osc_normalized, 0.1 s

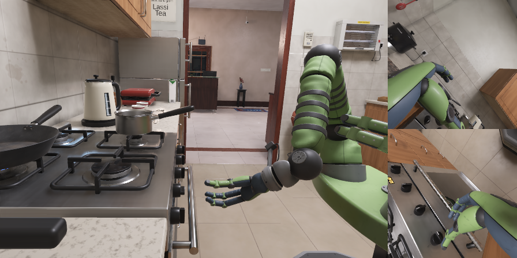R 645 135 834, 100 -1 -8, -8 -48 -87, 52, tips 15 7 146, 23 74 144, 6 75 144. L 447 393 1060, 51 -85 13, -78 -52 -34, 118, tips 15 27 141, 23 -110 144, 6 -110 144. Camera 723 729 1147, -4 -97 -23, -100 4 3

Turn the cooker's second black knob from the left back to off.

[0.000, 0.000, 0.000, 0.000, 0.000, 0.000, 0.11, 0.000, 0.000, 0.000, 0.000, 0.000, 0.000, 0.000, 0.000, 0.000, 0.000, 0.000, 0.000, 0.000, 0.000, 0.000, -1.00, 0.000, 0.000, 0.000, 0.000, 0.000, 0.000, 0.000, 0.000, 0.000]
